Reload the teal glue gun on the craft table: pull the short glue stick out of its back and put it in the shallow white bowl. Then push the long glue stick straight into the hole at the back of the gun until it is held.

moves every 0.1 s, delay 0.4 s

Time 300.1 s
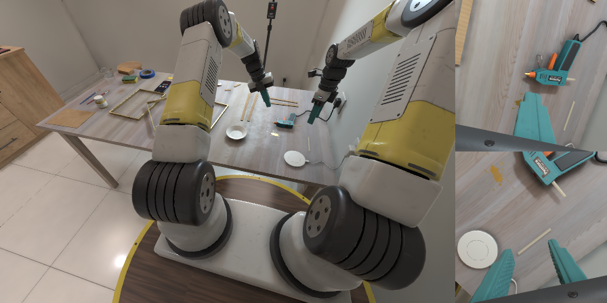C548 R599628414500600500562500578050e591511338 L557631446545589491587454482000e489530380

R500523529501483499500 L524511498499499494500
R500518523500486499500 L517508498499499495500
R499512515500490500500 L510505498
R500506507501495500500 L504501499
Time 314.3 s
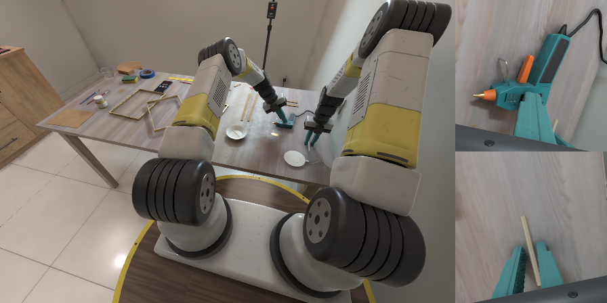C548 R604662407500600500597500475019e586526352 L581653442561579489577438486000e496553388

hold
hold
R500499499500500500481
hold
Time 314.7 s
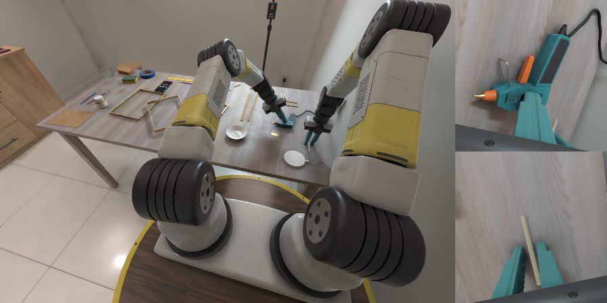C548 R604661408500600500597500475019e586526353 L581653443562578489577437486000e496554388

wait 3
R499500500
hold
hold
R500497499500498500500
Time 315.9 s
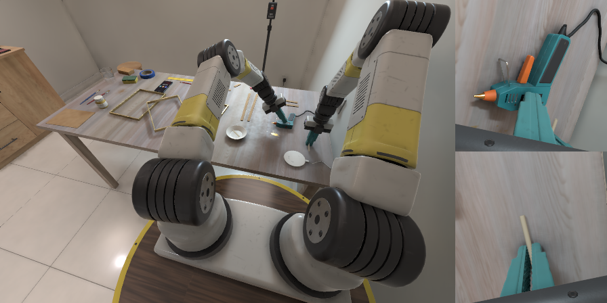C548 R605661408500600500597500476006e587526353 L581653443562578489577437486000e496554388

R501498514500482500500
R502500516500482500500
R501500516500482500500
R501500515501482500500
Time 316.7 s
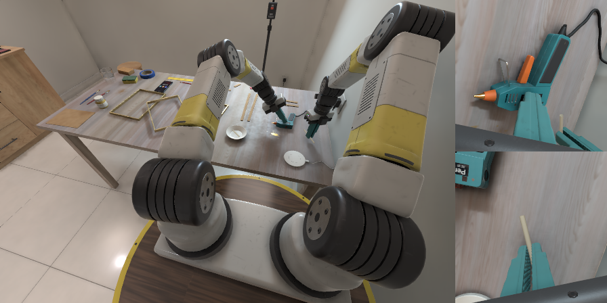C548 R605655416500600500597500524006e591528352 L581653443562578489577437486000e496554388

R502500515501482500500
R501500516500482500500
R501500516500482500500
R501501515500482500500
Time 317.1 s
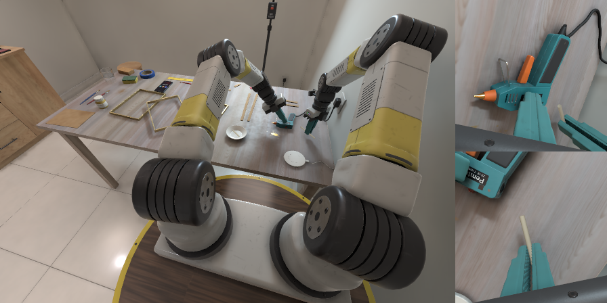C548 R606656423500600500587500549006e593534354 L581653443562578489577437486000e496554388

R499502513500482500500
R496503509501482500500
R494504506501483500500
R494505504500485500500
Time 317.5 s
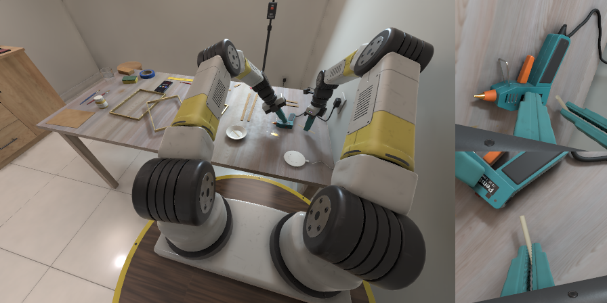C548 R607656431500600500570500571006e594541357 L581653443562578489577437486000e496554388

R495504502500490500500
hold
R499499499500499500500
hold
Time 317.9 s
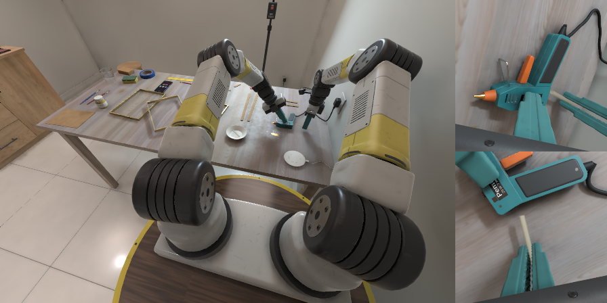C548 R606657435500600500548500588006e594546359 L581653443562578489577437486000e496554388

hold
R499499499
R497500500
R495500500
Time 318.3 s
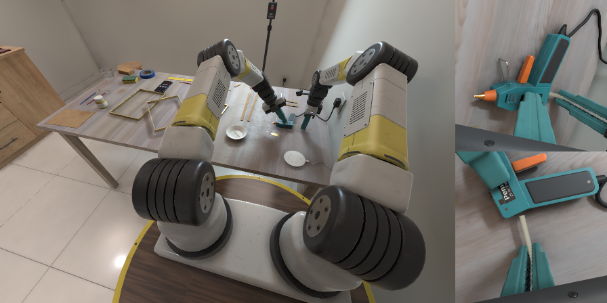C548 R605659436500600500540500592006e594548359 L581653443562578489577437486000e496554388

R495500500
R496499499
hold
R497499498
R496499498
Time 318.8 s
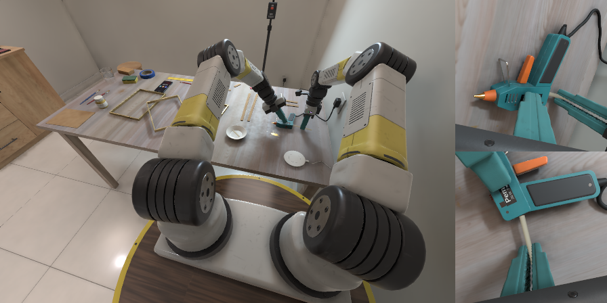C548 R603659436500600500540500592006e594548360 L581653443562578489577437486000e496554388

R497499499500499500500
R499499498500498500500
R499500499500496500500
R499500501500492500500
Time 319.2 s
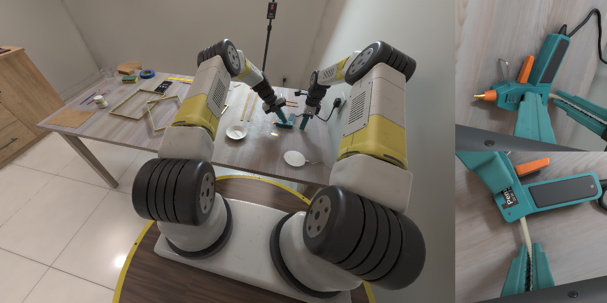C548 R603659436500600500540500592006e593547360 L581653443562578489577437486000e496554388

R499500503500489500500
R498500503500489500500
R497499504500489500500
R496500503500492500500
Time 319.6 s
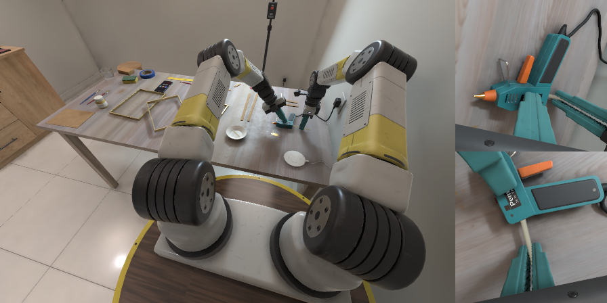C548 R603659436500600500538500593006e593547359 L581653443562578489577437486000e496554388

R494500502500495500500
R493499501500497501500
R494499500
R493499500
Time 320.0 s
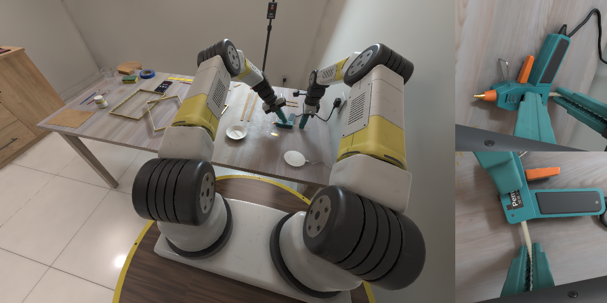C548 R603659438500600500523500597006e593549360 L581653443562578489577437486000e496554388

R493499500
R493500500
R494500499
R496499499
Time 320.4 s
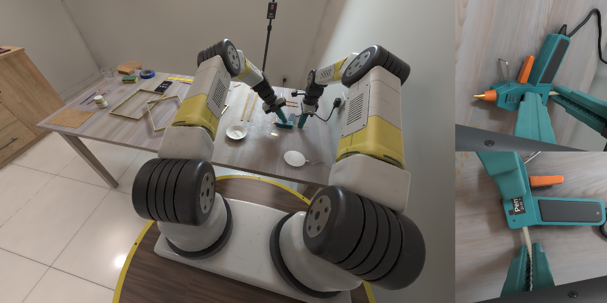C548 R601659439500600500518500598006e593550361 L581653443562578489577437486000e496554388

hold
hold
R499499499
R500499498
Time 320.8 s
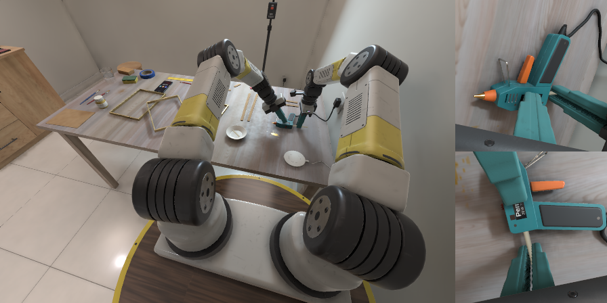C548 R600659439500600500518500598006e592550361 L581653443562578489577437486000e496554388

R501499498
hold
hold
R500499498500500499518 L497510499
hold
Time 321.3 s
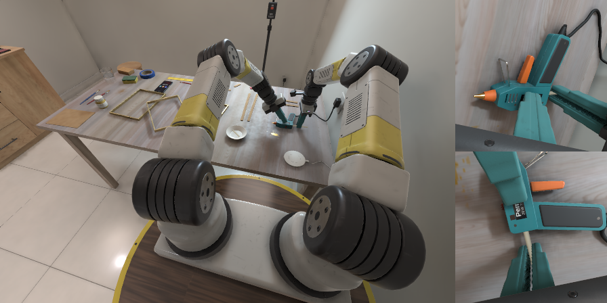C548 R600659439500600500518500598006e592550361 L581653443562578489577437486000e496554388

hold
hold
R501499499
hold
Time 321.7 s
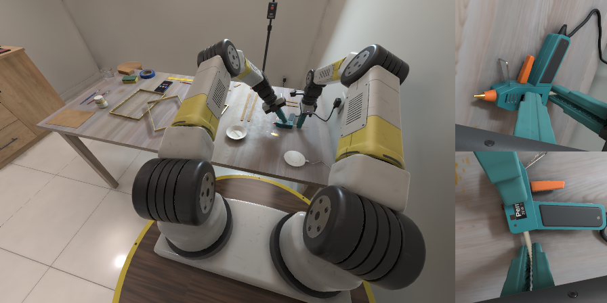C548 R600659439500600501519499598006e592550361 L581653443562578489577437486000e496554388

R500497499 L498507499
R499493499 L498501498
R499485498 L498494498
R499476496 L499487498
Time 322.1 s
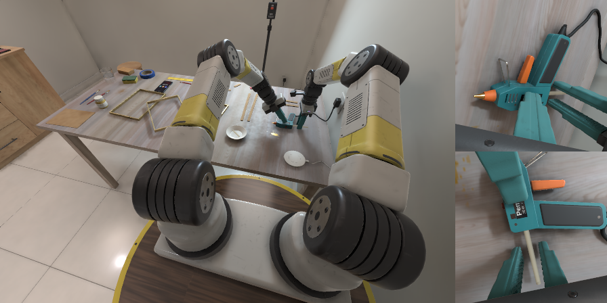C548 R600659439500600500518500598024e592550361 L581653443562578489576437486000e496554388

R500468491 L499482497
R500463483 L494483497
R499464480 L488481495500500500524
R499468481 L482472492
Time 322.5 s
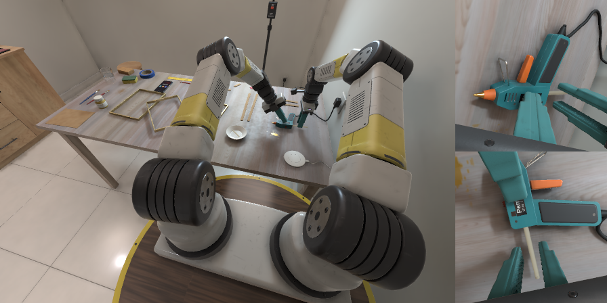C548 R600655438500600500518500598024e592547359 L580652442561579489577438486000e495553387

R499476485 L478465491
R500484490 L475463491
R500492494 L479470491
L485479494
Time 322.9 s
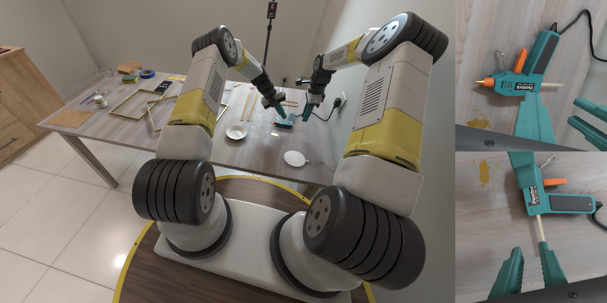C548 R600640432501600501518499598024e593533353 L577644441561579489578438486000e493546386

L493488496
L497495498
hold
hold
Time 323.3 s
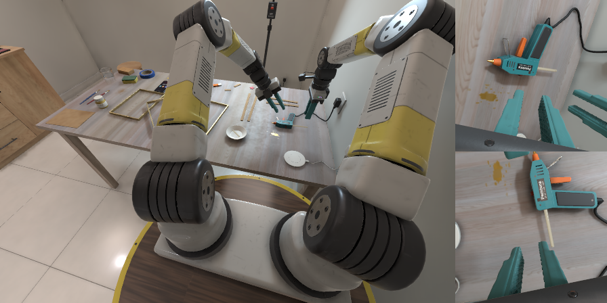C548 R600634429500600501518499598024e594526349 L568630438561579489577438486024e484532382

hold
hold
hold
hold
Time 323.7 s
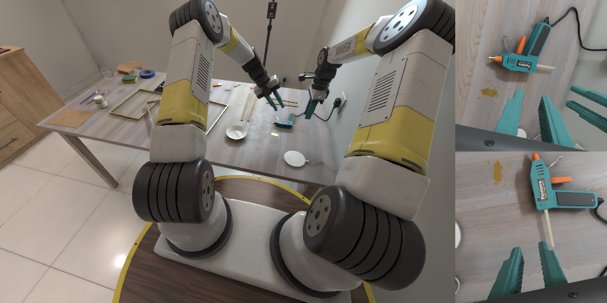C548 R600634429500600500518500598024e594526349 L567628437561579489577438486024e483530380

hold
hold
hold
hold
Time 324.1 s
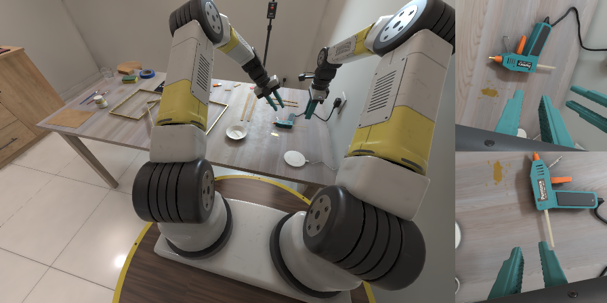C548 R600634429500600500518500598024e594526349 L567628437561579489578438486024e483530381

hold
hold
hold
hold
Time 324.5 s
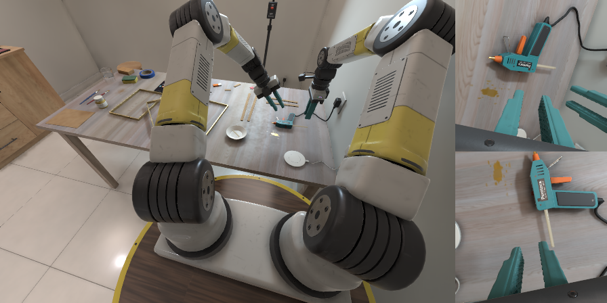C548 R600634429500600500518500598024e594526349 L567628437561579489578438486024e483530381

done
